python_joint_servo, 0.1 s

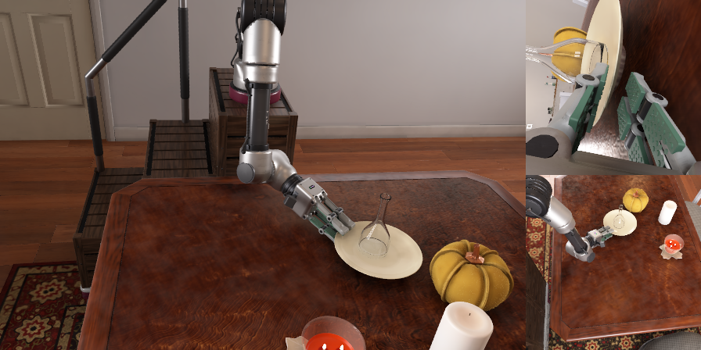R joints 98 61 102 127 61 104, 381 -734 34, 60 -74 -31, -20 24 -95, 24. Camera 15 -1547 695, 17 84 -52, 99 -16 7
arm.servo_j([1.713, 1.073, 1.787, 2.218, 1.063, 1.817])
arm.gripper.move(0.024)

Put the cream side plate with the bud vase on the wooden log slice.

arm.servo_j([1.738, 1.043, 1.836, 2.199, 1.071, 1.803])
arm.gripper.move(0.027)
